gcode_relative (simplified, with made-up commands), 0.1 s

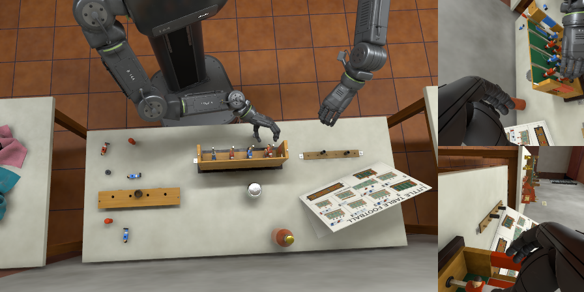R 462 157 762, 77 -11 -63, 24 96 13, 44, tips 12 11 104, 18 68 106, 3 67 105, -10 67 103, -23 69 92. L 502 320 989, 33 9 -94, -26 97 0, 50, tips 12 -8 104, 17 -71 105, 4 -71 105, -10 -71 102, -23 -73 92. Base. Camera 658 -115 1946, -20 8 -98, 39 92 0

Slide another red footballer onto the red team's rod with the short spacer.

T1 G91 G1 X0.6 Y-0.1 Z18.3 A-0.2 B-0.6 C-0.6 S39.3
T1 M100 (thumb) 0.1 2.2 0.1
T2 G91 G1 X0.0 Y0.0 Z0.0 A0.0 B0.0 C0.0 S50.9
